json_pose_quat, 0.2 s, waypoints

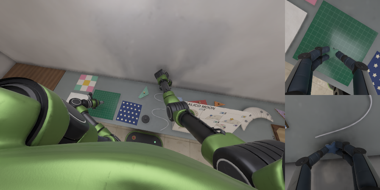R 614 -102 19, 6 0 -100, 0 100 0, 15, tips 0 -17 144, 12 14 147, -12 14 147. L 328 436 82, 32 15 -93, 42 -91 0, 14, tips 0 16 145, 12 -15 146, -12 -15 146. Base. Head 11 64. Camera 94 13 895, 43 8 -90, 19 -98 0
{"right": {"position": [0.614, -0.102, 0.019], "rotation": [0.032, 0.002, 0.999, 0.000], "gripper": 0.015, "thumb": [0.000, -0.017, 0.144], "index": [0.012, 0.014, 0.147], "middle": [-0.012, 0.014, 0.147]}, "left": {"position": [0.328, 0.436, 0.082], "rotation": [0.039, -0.961, -0.209, -0.178], "gripper": 0.014, "thumb": [0.000, 0.016, 0.145], "index": [0.012, -0.015, 0.146], "middle": [-0.012, -0.015, 0.146]}, "base": [0.000, 0.000, 0.000], "head": [0.193, 1.119]}

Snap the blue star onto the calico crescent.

{"right": {"position": [0.612, -0.101, 0.028], "gripper": 0.001, "thumb": [0.000, 0.007, 0.133], "index": [0.012, -0.007, 0.137], "middle": [-0.012, -0.007, 0.137]}, "left": {"gripper": 0.000, "thumb": [0.000, 0.003, 0.140], "index": [0.012, -0.003, 0.142], "middle": [-0.012, -0.004, 0.142]}}
